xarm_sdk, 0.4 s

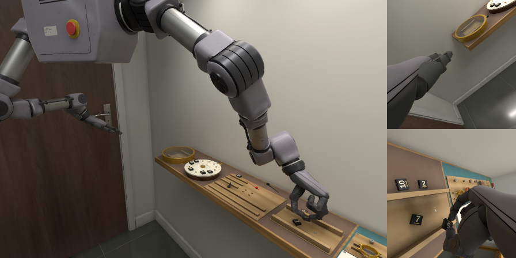R 44 -701 48, -43 7 -90, 3 -100 -9, 6, tips 15 31 108, 22 58 110, 5 45 63, -12 43 56, -28 40 51. L 241 239 108, 0 0 -100, -82 57 0, 29, tips 56 -104 75, 30 -143 96, 5 -153 102, -20 -145 97, -44 -123 85. Base. Camera -555 -583 466, 90 35 -28, 36 -93 0
right.set_servo_cartesian([43.7, -700.6, 48.5, -174.4, 24.9, 4.1])
right.set_gripper_position(50)
right.move_thumb(15.1, 30.8, 108.5)
right.move_index(21.8, 57.6, 109.8)
right.move_middle(5.0, 45.2, 63.0)
right.move_ring(-11.7, 42.5, 55.9)
right.move_little(-27.7, 40.0, 50.9)
left.set_servo_cartesian([241.1, 238.9, 107.9, -179.7, 0.1, -124.6])
left.set_gripper_position(260)
left.move_thumb(55.6, -103.8, 74.6)
left.move_index(30.3, -142.9, 96.4)
left.move_middle(5.0, -153.4, 102.4)
left.move_ring(-20.1, -144.7, 97.2)
left.move_little(-44.4, -122.5, 85.1)
base.move(0.0, 0.0, 0.0)

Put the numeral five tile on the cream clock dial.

right.set_servo_cartesian([61.1, -608.0, 49.1, -142.7, 27.8, 44.8])
right.set_gripper_position(0)
right.move_thumb(17.0, 39.4, 105.0)
right.move_index(21.8, 49.5, 105.5)
right.move_middle(5.0, 44.5, 63.6)
right.move_ring(-11.6, 42.7, 55.7)
right.move_little(-27.6, 40.2, 51.0)
left.set_servo_cartesian([241.1, 238.9, 108.0, -179.7, 0.1, -124.6])
left.set_gripper_position(255)
left.move_thumb(55.4, -103.9, 74.6)
left.move_index(30.0, -142.8, 96.6)
left.move_middle(5.0, -152.9, 102.9)
left.move_ring(-20.1, -144.6, 97.3)
left.move_little(-44.2, -122.8, 85.3)
base.move(0.0, 0.1, 0.0)
